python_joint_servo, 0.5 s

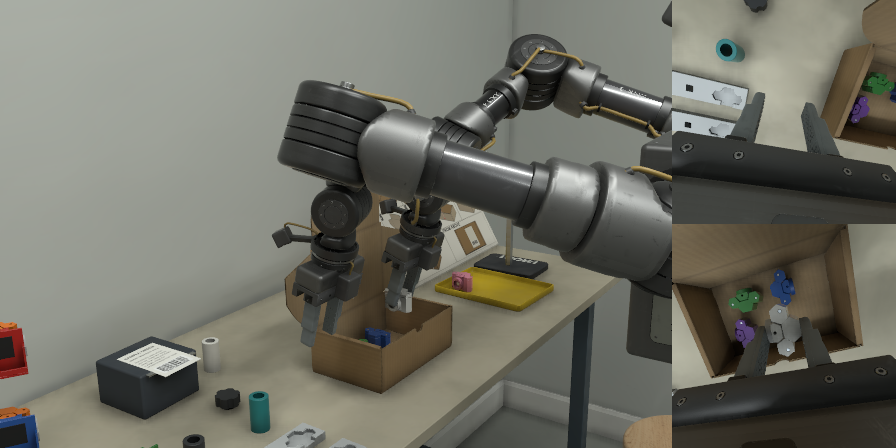R joints 113 -8 -120 89 -61 6 10, 563 19 122, 30 -3 -95, -6 -100 1, 36. L joints 113 34 -117 108 -67 1 -17, 562 252 137, 24 0 -97, 0 -100 0, 44. Torso joints 675. Base. Camera -123 1111 607, 58 -77 -27, -80 -60 -3
right.servo_j([1.980, -0.144, -2.089, 1.548, -1.066, 0.113, 0.179])
right.gripper.move(0.036)
left.servo_j([1.978, 0.586, -2.038, 1.884, -1.170, 0.017, -0.296])
left.gripper.move(0.044)
torso.move(0.675)
base.move(0.000, 0.000, 0.000)

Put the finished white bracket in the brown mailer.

right.servo_j([1.803, -0.205, -2.122, 1.459, -1.041, -0.024, 0.129])
right.gripper.move(0.000)
left.servo_j([1.982, 0.587, -2.037, 1.887, -1.172, 0.019, -0.295])
torso.move(0.673)
